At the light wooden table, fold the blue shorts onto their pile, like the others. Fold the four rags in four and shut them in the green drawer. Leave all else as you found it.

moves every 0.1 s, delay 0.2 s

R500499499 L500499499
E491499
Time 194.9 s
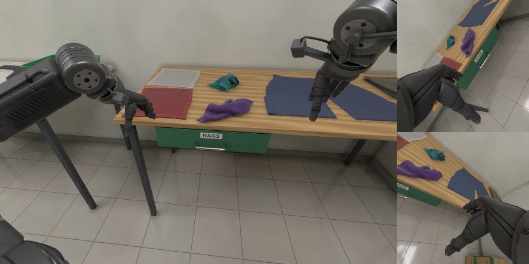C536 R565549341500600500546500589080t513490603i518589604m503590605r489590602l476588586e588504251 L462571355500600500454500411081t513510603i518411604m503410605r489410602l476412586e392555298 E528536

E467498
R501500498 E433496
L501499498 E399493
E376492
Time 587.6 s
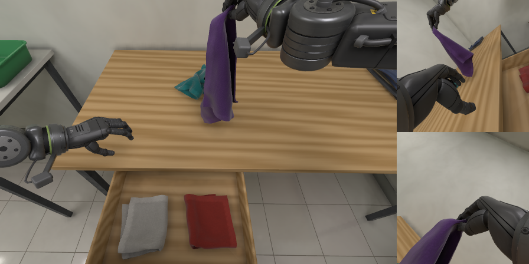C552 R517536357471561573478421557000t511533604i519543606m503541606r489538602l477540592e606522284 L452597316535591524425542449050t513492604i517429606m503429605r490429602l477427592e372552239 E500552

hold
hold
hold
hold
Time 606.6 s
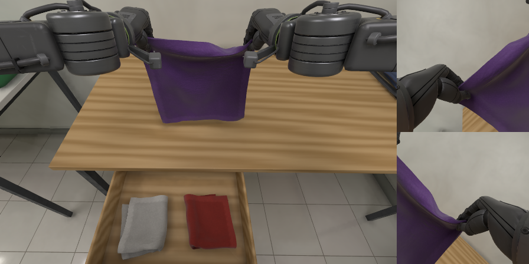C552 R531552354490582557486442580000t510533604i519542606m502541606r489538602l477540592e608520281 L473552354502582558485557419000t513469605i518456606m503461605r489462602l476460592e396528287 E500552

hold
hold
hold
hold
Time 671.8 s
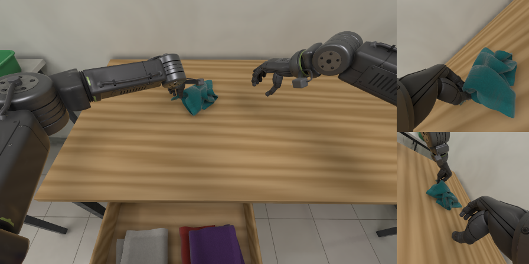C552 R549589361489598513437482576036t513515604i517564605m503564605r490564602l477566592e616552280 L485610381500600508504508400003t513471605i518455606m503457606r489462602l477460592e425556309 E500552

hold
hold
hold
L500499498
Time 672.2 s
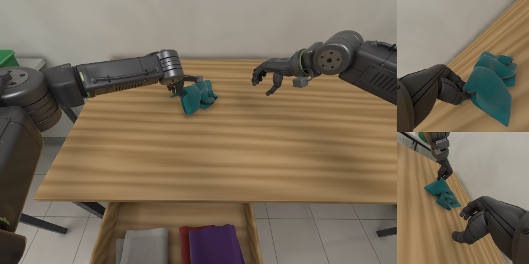C552 R549588361489598513437482576036t513515604i517564605m503564605r490564602l477566592e616552280 L485608381500600509503509400003t513471605i518455606m503457606r489462602l477460592e424555309 E500552

hold
hold
L499499499
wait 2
R500500496 L500494498502501500500
R500500493501499501500 L501488497503502500500
R501501491 L502481495505503500500
R501501489501498501500 L502478494506503500500
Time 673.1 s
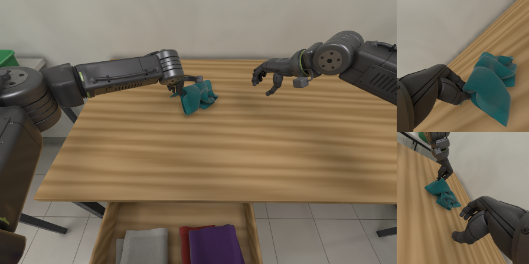C552 R549588360488598514437482576036t513515604i517564605m503564605r490564602l477566592e617552279 L486606381500599510502510401003t513471605i518455606m503457606r489462602l477460592e424554309 E500552

R501502488501498501500 L502475493507504499500
R501502487502498501500 L502473493507504499500
R501502486502498501500 L502471492507504499500
R502502485502497502500 L503470491508505500500
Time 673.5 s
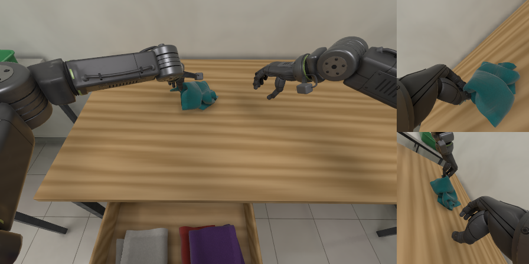C552 R550589357487598515436480574036t513515604i517564605m503564605r490564602l477566592e619553276 L487598379501598518498518402003t514471605i519454607m503457606r489462602l477460592e420551308 E500552

R502503485 L503468490509505500500e491488496
R502503484501497502500 L503467489509505499500e490486495
R502503483502497502500 L503466489509505499500e489485494
R502504483502497502500 L502466488510506499500
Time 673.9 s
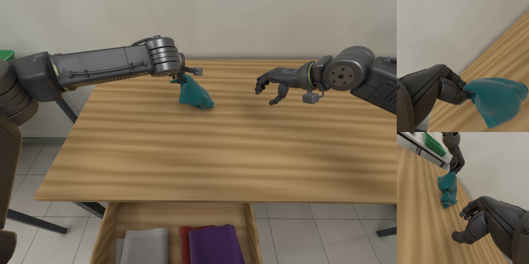C552 R551591352484597516434477572036t513515604i517564605m503564605r490564602l477566592e621554272 L488588376503596528492528404002t514470605i519454607m503457606r489462602l477460592e417547306 E500552

R503504483502497502500 L502465487510506499500
R503504483502497502500 L502466486511506498500
R502503483502497502500 L502465486511506498500
R502503483502497502500 L502466485512506497500
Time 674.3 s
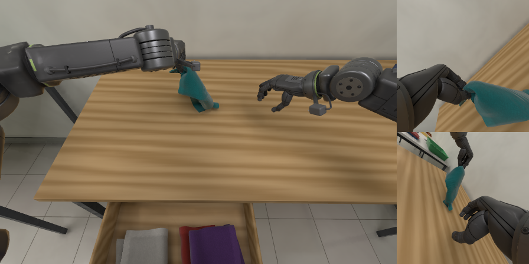C552 R552592347481596518432474568036t513515604i517564605m503564605r490564602l477566592e624554266 L489576373506592539486539409002t514470605i519453607m503457606r489462602l477460592e413543304 E500552

R502503483 L502467484512506497500e486492491
R502503483502498501500 L501468483512506497500
R502503484501497502500 L501470483511506497500
R502504484501497502500 L500471483510506497500
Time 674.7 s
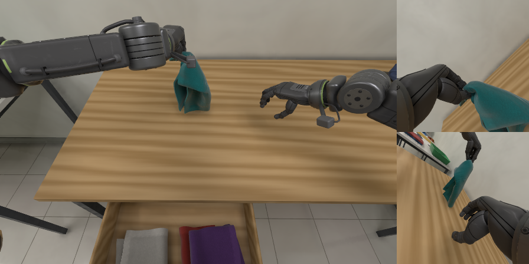C552 R553593341479596520431471566036t513515604i517564605m503564605r490564602l477566592e626554261 L490564368512585551481552417002t514470605i519453607m503457606r489462602l477460592e408541301 E500552

R502503486501497502500 L501473484510506497500
R502503486502498501500 L500474485510505497500
R501502487502498501500 L501477485509505498500
R501502488501498501500 L500479486508504498500
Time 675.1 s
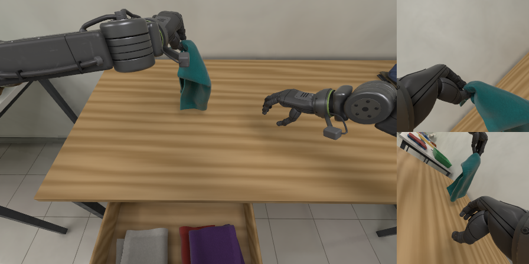C552 R554595336476595521429468563036t513515604i517564605m503564605r490564602l477566592e628554256 L491554363519578560478563425002t515469605i519453607m503457606r489462602l477460592e404540298 E500552

R501502490501498501500 L500482487507504498500e494496494
R501502492 L500485490506503498500
R501501494 L500490493504502499500
hold
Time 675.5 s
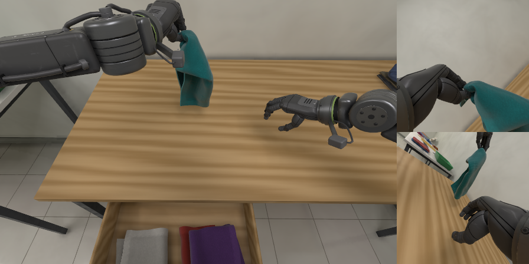C552 R554596333474594522428466561036t513515604i517564605m503564605r490564602l477566592e629554252 L491547359524572565476569432002t515469605i519452607m503457606r489462602l477460592e401538296 E500552

L499498498
hold
hold
R499499499
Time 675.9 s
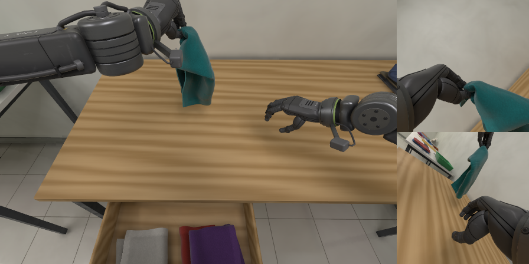C552 R555596332474594522428466561036t513515604i517564605m503564605r490564602l477566592e629554252 L491546358524571566476571433002t515469605i519452607m503457606r489462602l477460592e401538296 E500552

hold
R498499498 L499499499
R497499498
hold
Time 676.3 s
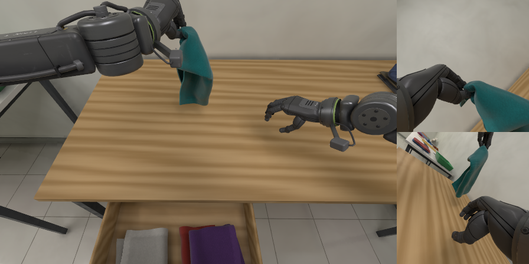C552 R554596332474594522428466561036t513515604i517564605m503564605r490564602l477566592e629554252 L491546358524571566476570433002t515469605i519452607m503457606r489462602l477460592e401538296 E500552

hold
hold
hold
hold
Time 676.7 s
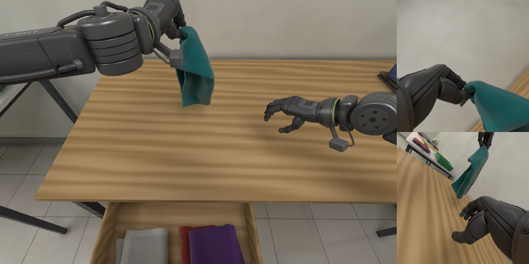C552 R554596332474594522428466561036t513515604i517564605m503564605r490564602l477566592e629554252 L491546358524571566476570433002t515469605i519452607m503457606r489462602l477460592e401538296 E500552

hold
hold
hold
hold
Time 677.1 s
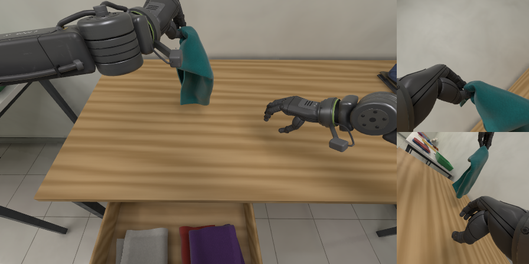C552 R554596332474594522428466561036t513515604i517564605m503564605r490564602l477566592e629554252 L491546358524571566476570433002t515469605i519452607m503457606r489462602l477460592e401538296 E500552

hold
hold
hold
hold
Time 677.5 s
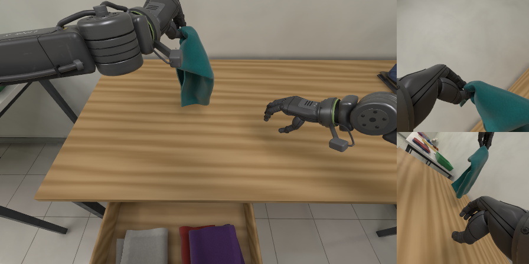C552 R554596332474594522428466561036t513515604i517564605m503564605r490564602l477566592e629554252 L491546358524571566476570433002t515469605i519452607m503457606r489462602l477460592e401538296 E500552

hold
hold
hold
hold
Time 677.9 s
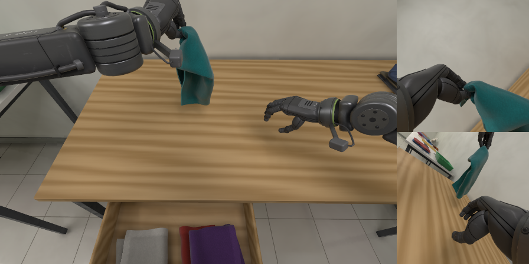C552 R554596332474594522428466561036t513515604i517564605m503564605r490564602l477566592e629554252 L491546358524571566476570433002t515469605i519452607m503457606r489462602l477460592e401538296 E500552

hold
hold
hold
hold
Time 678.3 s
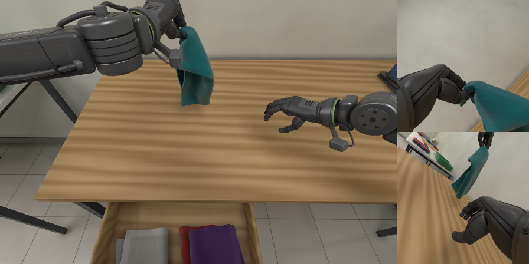C552 R554596332474594522428466561036t513515604i517564605m503564605r490564602l477566592e629554252 L491546358524571566476570433002t515469605i519452607m503457606r489462602l477460592e401538296 E500552

hold
hold
hold
hold
hold
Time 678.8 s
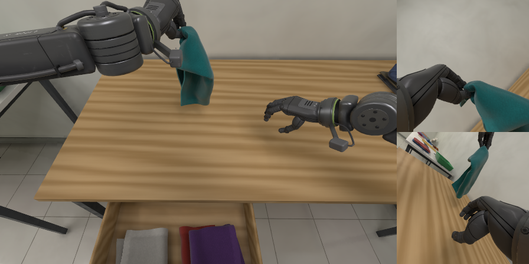C552 R554596332474594522428466561036t513515604i517564605m503564605r490564602l477566592e629554252 L491546358524571566476570433002t515469605i519452607m503457606r489462602l477460592e401538296 E500552

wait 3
R496499499501500498500t500501500r500499500l500499500 L501499500
R493498499503500496500t500508499i500497500m500499500 L503499501501499500500
R489498499505500494500t500501500i500499500 L504499502501498500500
R486497499506500492500t500507499i500497500m500498500 L505499503
R484497500506501491500t500497501i500501501 L506499503500498499500
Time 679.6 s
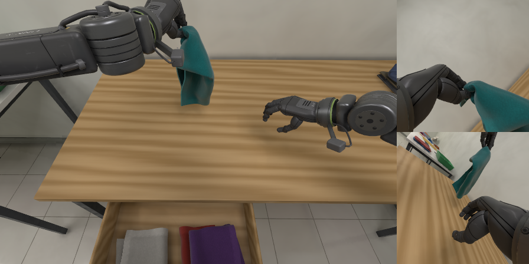C552 R552595332478594524427467560031t513519604i517562605m503564605r490563602l477565592e629554253 L492546359523571567476571434002t515469605i519452607m503457606r489462602l477460592e402538297 E500552

R483496501507501490500 L507499503500497499500
R481496501508501490500i500501500 L507500504500497500500
R479496502508501489500 L508500504500497500500
R478497502508501488500e489501529 L508499504501497500500
